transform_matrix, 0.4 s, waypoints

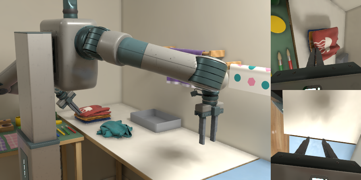R 500 -409 152, 0 0 -100, 100 0 0, 56. L 320 579 66, 64 7 -76, 76 8 65, 4. Base. Camera -459 -1278 631, 54 82 -20, 83 -55 1
right matrix: 0.000 1.000 -0.003 0.500 1.000 0.000 0.003 -0.409 0.003 -0.003 -1.000 0.152; gripper: 0.056
left matrix: -0.102 0.759 0.643 0.320 0.995 0.078 0.065 0.579 0.000 0.647 -0.763 0.066; gripper: 0.004
base: 0.000 0.000 0.000

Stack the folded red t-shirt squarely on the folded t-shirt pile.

right matrix: 0.000 1.000 -0.004 0.500 1.000 0.000 0.004 -0.409 0.004 -0.004 -1.000 0.152
left matrix: -0.102 0.790 0.605 0.313 0.995 0.079 0.064 0.580 0.002 0.608 -0.794 0.074; gripper: 0.030
